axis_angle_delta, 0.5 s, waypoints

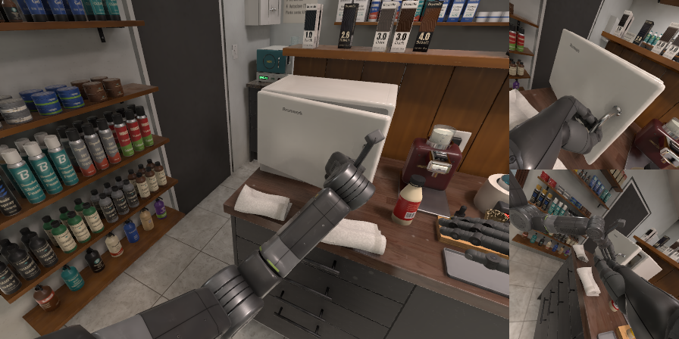R 453 -201 1093, 17 30 -94, 47 81 34, 30, tips 56 104 74, 27 143 97, 4 153 102, -18 144 97, -40 123 85. L 700 32 1113, 75 -48 -45, -55 -83 -2, 0, tips 16 -39 123, 20 -50 124, 5 -55 125, -12 -53 122, -27 -52 110. Base. Head 26 31. Camera 79 38 1457, 76 37 -53, 44 -90 -1

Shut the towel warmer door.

right position: 0.0 0.0 0.0; index: 0.0 0.0 0.0; middle: 0.0 0.0 0.0; ring: 0.0 0.0 0.0; little: 0.0 0.0 0.1
left position: 2.9 -1.1 0.1; rotation: -0.29 -0.19 0.94 2.6; thumb: 0.0 -2.0 -0.9; index: 0.0 0.9 -0.4; middle: 0.0 0.7 -0.3; ring: 0.1 0.7 -0.3; little: 0.0 0.0 0.0
base: 0.0 0.0 0.0
